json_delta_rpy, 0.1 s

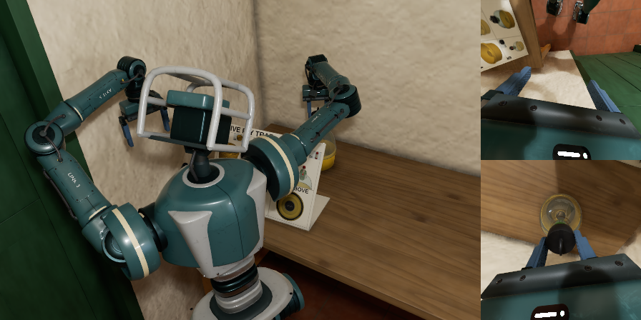R 339 -674 226, 0 -1 -100, 66 75 -1, 50. L 363 -10 422, 0 0 -100, 0 100 0, 110. Base. Camera -754 377 1071, 70 -44 -56, -58 -80 -11

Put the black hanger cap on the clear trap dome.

{"right": {"position": {"x": 0.0, "y": 0.0, "z": -5.4}, "grip": 0.35}}
